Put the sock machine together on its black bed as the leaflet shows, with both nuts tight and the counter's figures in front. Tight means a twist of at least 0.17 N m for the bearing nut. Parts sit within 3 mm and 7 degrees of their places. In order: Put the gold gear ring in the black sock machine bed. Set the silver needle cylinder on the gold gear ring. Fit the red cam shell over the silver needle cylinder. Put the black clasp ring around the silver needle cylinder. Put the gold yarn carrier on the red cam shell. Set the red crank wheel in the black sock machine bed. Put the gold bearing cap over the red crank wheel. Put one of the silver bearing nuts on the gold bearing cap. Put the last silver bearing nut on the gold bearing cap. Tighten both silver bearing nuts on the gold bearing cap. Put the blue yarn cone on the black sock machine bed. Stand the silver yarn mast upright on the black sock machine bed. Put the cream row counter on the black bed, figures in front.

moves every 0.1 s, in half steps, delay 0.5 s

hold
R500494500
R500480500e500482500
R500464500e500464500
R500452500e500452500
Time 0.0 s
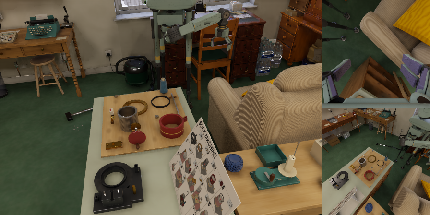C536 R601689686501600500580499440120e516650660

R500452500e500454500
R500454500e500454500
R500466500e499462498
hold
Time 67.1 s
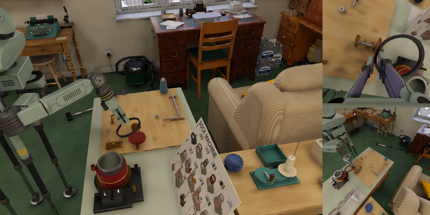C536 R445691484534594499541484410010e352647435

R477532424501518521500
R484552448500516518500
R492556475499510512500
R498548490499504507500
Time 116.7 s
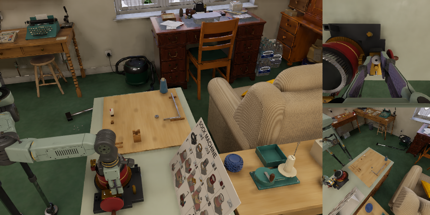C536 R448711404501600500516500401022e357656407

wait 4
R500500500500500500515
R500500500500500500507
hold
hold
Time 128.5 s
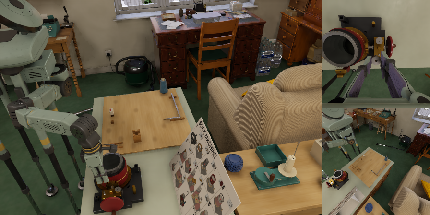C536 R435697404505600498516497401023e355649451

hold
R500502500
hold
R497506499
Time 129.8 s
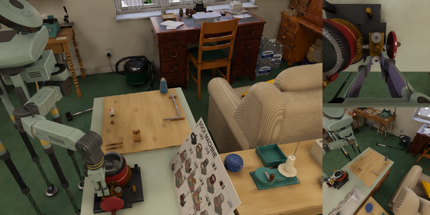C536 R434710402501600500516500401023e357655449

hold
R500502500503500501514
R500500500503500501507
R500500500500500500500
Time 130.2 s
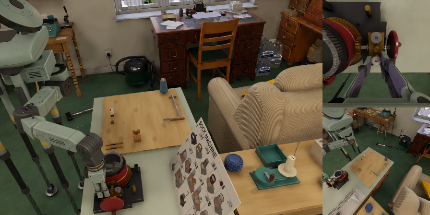C536 R434713402500600499516499401023e357656449

hold
hold
R500500500
hold
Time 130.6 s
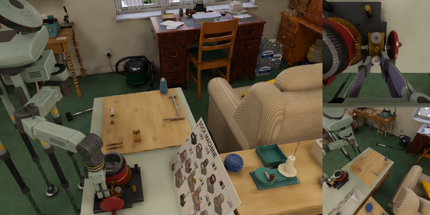C536 R434713402500600500516500401024e357656449

hold
R486504498
R474506497
R466506494
R471502496
R481500493
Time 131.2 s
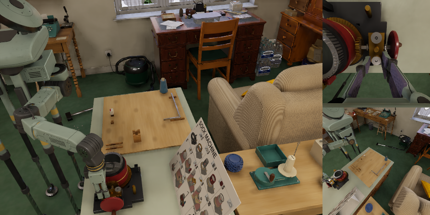C536 R434713402500600500516500401030e357656449

R499500494
R536500501
R571500509
R589500515
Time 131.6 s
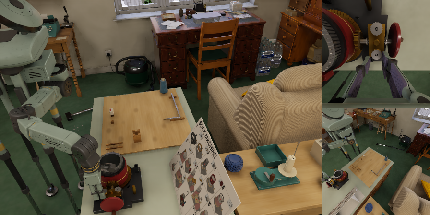C536 R428714401500600500516500401030e351656449

R589502515
R591502514
R582500514
R552498515
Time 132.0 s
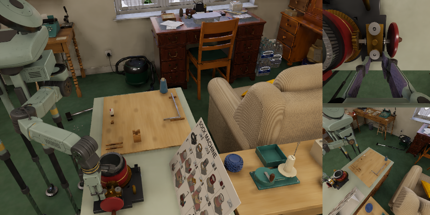C536 R434714401500600500516500401030e358657449

R511500515
R464500504
R430500493
R410500487
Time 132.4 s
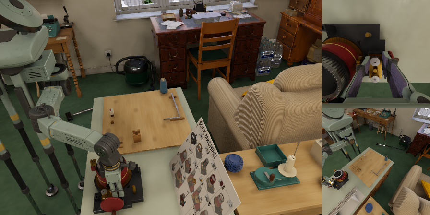C536 R451714404500600500516500401030e372658451

R409498486
R407498486
R414500486
R447500485
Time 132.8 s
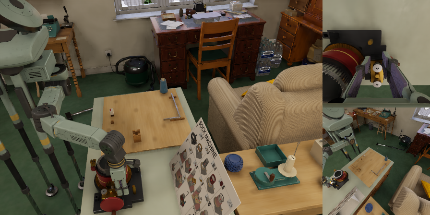C536 R448714405500600499516499401030e369657450

R487500486
R538500495
R571500506501500502500
R586500514
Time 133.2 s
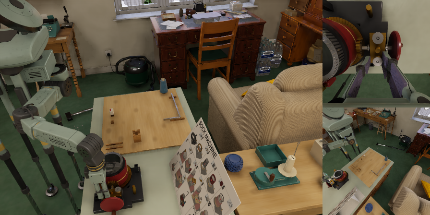C536 R430714402501600499516499401030e352656449

R591500514
R591500514
R585500515
R552500515
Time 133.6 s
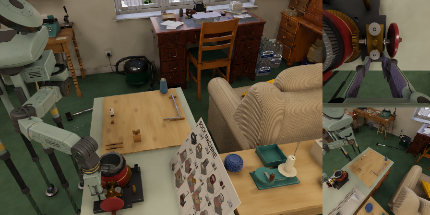C536 R434714401500600500516500401030e358657449

R511500515
R461498503
R430500493
R410500487
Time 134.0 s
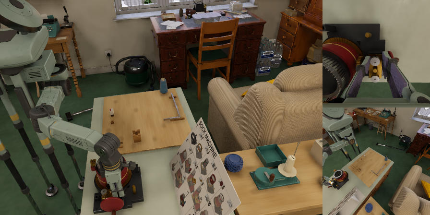C536 R453714404500600501516501401030e377658452

R409500486
R408498488
R414500488
R446500484
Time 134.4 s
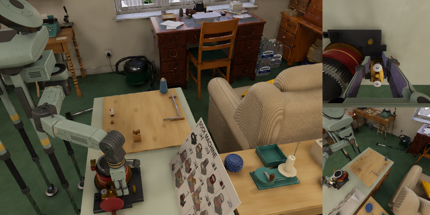C536 R448714405500600500516500401030e370657450

R484498485
R535500494
R570502507
R586500514
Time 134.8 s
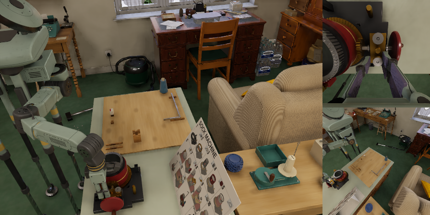C536 R430714402501600499516499401031e352656449

R593498514
R591500514
R585500515
R552500517
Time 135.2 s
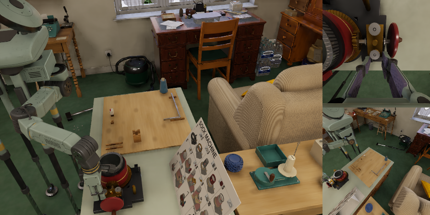C536 R434714401500600501516501401030e358656449

R511502515
R461500503
R429500491
R412500487
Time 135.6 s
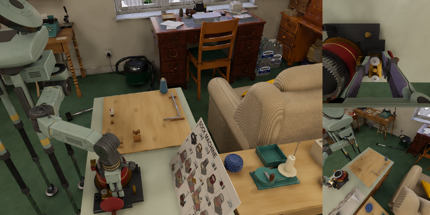C536 R451714404500600501516501401030e372657451

R410498487
R408498488
R414498488
R447498485
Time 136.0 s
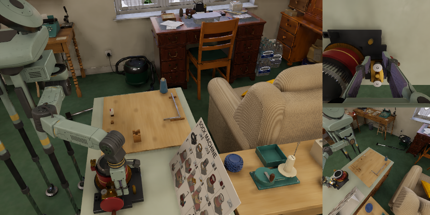C536 R448714405500600500516500401030e370657450

R487500486
R537500494
R571502506
R586500514
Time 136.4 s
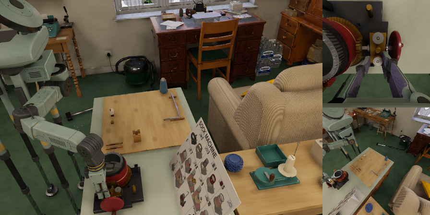C536 R430714402501600499516499401031e352656449

R591500514
R591500514
R582500514
R555500509
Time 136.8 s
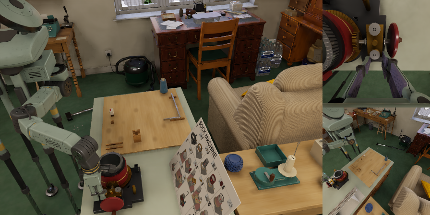C536 R434714401500600500516500401030e358656449

R519502502
hold
hold
hold
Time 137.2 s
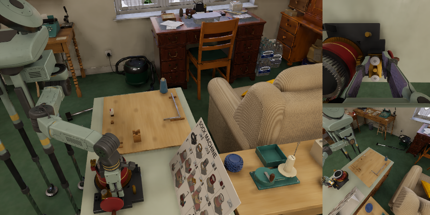C536 R453713404500600501516501401030e377657452

hold
R499500498
hold
R499500498
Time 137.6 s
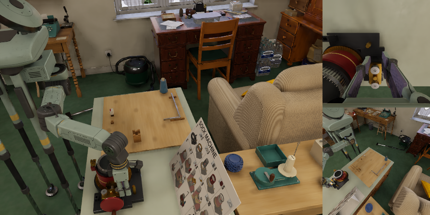C536 R455714404500600500516500401030e379658453

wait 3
R499500507
R493500512
R463498506
R433498494
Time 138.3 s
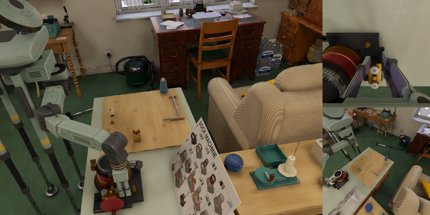C536 R455714404500600500516500401030e379658452

R411498485
R409498486
R412500487
R415500485
R448500485
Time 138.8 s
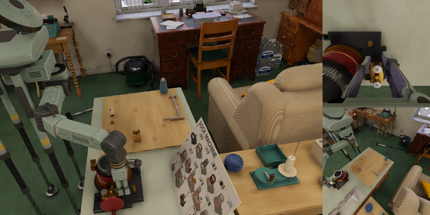C536 R452714406500600500516500401030e374657451

R486500485
R535500494
R570500507
R589500515
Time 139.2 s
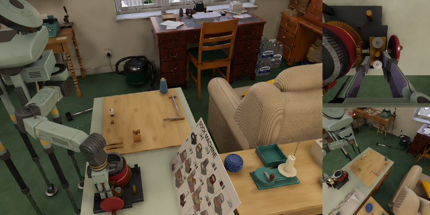C536 R432714402500600500516500401030e352656449

R595500513
R591500514
R583500516
R555498514
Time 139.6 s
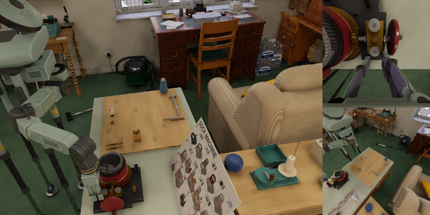C536 R430714400500600500516500401030e354656449

R514500515
R462500505
R429500491
R409500486
